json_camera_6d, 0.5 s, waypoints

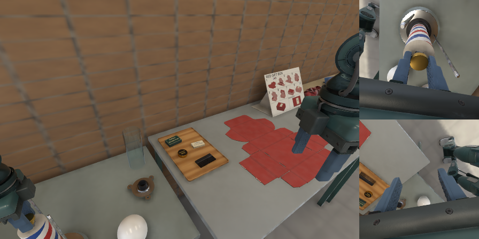R 267 84 347, 0 85 53, 4 53 -85, 64. L -377 249 421, 0 85 53, -50 -46 74, 28. Base. Head -8 32. Camera 686, 0 -85 -53
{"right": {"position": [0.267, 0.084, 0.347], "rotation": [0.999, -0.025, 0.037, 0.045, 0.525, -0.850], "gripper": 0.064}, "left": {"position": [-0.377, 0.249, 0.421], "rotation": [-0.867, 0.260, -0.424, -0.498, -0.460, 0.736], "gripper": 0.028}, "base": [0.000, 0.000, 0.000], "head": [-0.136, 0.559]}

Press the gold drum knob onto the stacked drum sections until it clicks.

{"right": {"position": [0.267, 0.084, 0.348], "rotation": [0.999, -0.025, 0.037, 0.045, 0.525, -0.850], "gripper": 0.064}, "left": {"position": [-0.378, 0.260, 0.428], "rotation": [-0.871, 0.264, -0.414, -0.491, -0.458, 0.741], "gripper": 0.020}, "base": [0.000, 0.001, -0.001], "head": [-0.136, 0.559]}
